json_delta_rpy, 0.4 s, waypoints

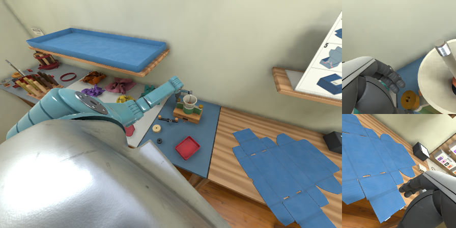R 384 -397 155, 0 0 -100, 100 0 0, 96, tips 15 -12 123, 21 106 124, 4 106 125. L 532 474 143, 0 0 -100, -72 -70 0, 41, tips 13 -21 124, 24 -76 125, 7 -77 126. Base. Head 47 50. Camera 81 56 699, 44 47 -77, 73 -68 0

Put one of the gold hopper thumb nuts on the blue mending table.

{"right": {"position": {"x": 0.6, "y": -0.1, "z": -0.1}}, "left": {"position": {"x": -0.1, "y": -12.6, "z": 2.7}, "rotation": {"roll": -0.1, "pitch": 0.2, "yaw": 0.0}, "grip": 0.46, "thumb": {"thumb_x": 2.6, "thumb_y": 3.6, "thumb_z": -0.2}}, "base": {"forward": 0.2, "left": -0.1, "turn_left": 0.0}, "head": {"pan": -0.1, "tilt": 0.0}}
